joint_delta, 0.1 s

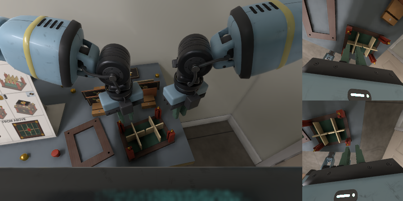R joints 122 26 -117 116 -76 67 57, 363 -94 156, 0 1 -100, 43 -90 -1, 18. L joints 115 25 -112 115 -81 70 -69, 360 77 137, 0 1 -100, 43 -90 -1, 18. Torso joints 514. Base. Head 0 50. Camera 92 -5 541, 64 0 -76, 0 -100 0

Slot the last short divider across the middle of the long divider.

R500498500500500500501500 L500502500502499499500500 B508522546 E501500
